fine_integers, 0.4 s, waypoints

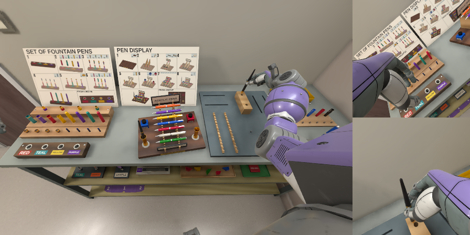R 534 -596 147, 62 35 -71, 49 -87 0, 6, tips 15 36 124, 24 57 125, 7 57 125, -10 41 61. L 472 366 267, 0 0 -100, -86 50 0, 28, tips 15 -25 124, 24 -68 125, 6 -68 125, -10 -40 66. Base. Head -21 50. Camera 100 -28 590, 60 -23 -77, -36 -93 0
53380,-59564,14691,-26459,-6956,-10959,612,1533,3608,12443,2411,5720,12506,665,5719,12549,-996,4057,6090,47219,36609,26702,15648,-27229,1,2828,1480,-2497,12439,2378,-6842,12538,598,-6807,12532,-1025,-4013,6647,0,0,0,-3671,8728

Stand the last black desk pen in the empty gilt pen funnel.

50582,-52270,18413,-24749,-9970,-10218,0,1634,4507,12143,2354,5373,12372,565,5219,12349,-995,4159,5800,47223,36607,26679,15647,-27226,1,2826,1491,-2491,12438,2376,-6825,12461,598,-6821,12538,-1024,-4013,6656,-1,1,-1,-3658,8712
